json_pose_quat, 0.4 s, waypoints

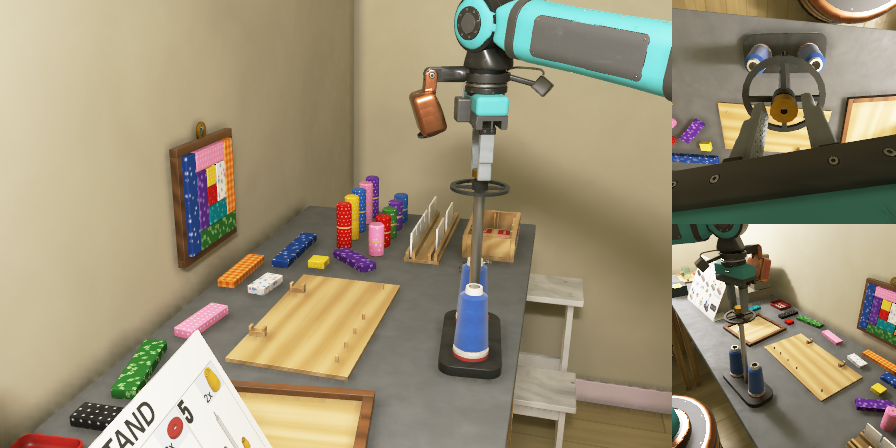R 460 -155 310, 0 -1 -100, -58 82 -1, 37. Base. Camera 30 867 572, 54 -78 -31, -82 -57 0
{"arm": {"position": [0.460, -0.155, 0.310], "rotation": [0.001, -0.303, 0.953, -0.003], "gripper": 0.037}, "base": [0.000, 0.000, 0.000]}

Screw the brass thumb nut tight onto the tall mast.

{"arm": {"rotation": [0.002, -0.716, 0.698, -0.003]}}
